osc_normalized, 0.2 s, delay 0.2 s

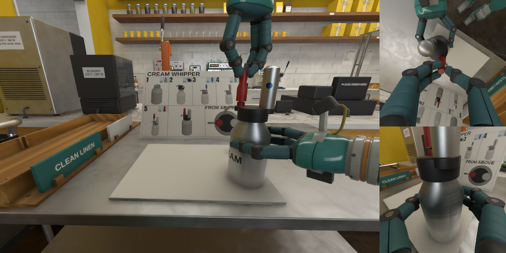R 521 46 103, 46 87 -15, 88 -47 0, 72, tips 0 -47 145, 12 42 146, -12 42 146. L 523 77 246, 0 0 -100, -77 64 0, 4, tips 0 11 145, 12 -9 146, -12 -10 146. Base. Head 25 17. Camera 192 39 225, 87 40 -29, 42 -91 0

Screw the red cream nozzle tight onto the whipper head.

[0.000, 0.000, 0.000, 0.000, 0.000, 0.000, 0.09, 0.000, 0.000, 0.000, 0.000, 0.000, 0.000, 0.000, 0.000, 0.000, 0.002, 0.002, 0.021, 0.000, 0.000, 0.138, 0.59, 0.000, 0.032, 0.003, 0.000, -0.035, 0.002, 0.000, -0.030, 0.003, 0.000, 0.000, 0.000, 0.000, 0.000]
